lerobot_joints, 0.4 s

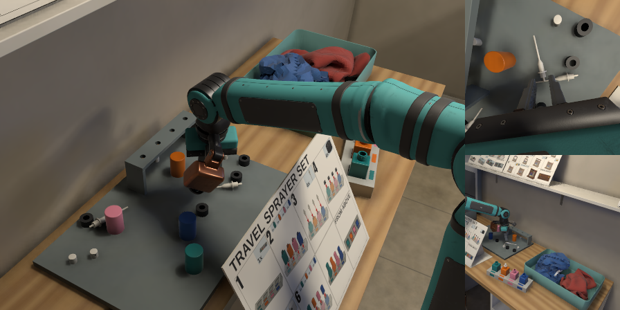R joints 2 0 112 -7 61 -138, 660 -49 72, 13 -11 -98, -66 -75 0, 25. Base. Camera 78 595 824, 48 -61 -63, -75 -65 5
{"j1.pos": 2.4, "j2.pos": -0.3, "j3.pos": 112.0, "j4.pos": -7.2, "j5.pos": 60.6, "j6.pos": -138.1, "grip.pos": 23, "forward.pos": 0.0, "left.pos": 0.0, "turn_left.pos": 0.0}

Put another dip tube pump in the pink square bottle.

{"j1.pos": 2.5, "j2.pos": -0.9, "j3.pos": 112.5, "j4.pos": -8.4, "j5.pos": 61.4, "j6.pos": -118.8, "grip.pos": 23, "forward.pos": 0.1, "left.pos": 0.0, "turn_left.pos": 0.0}
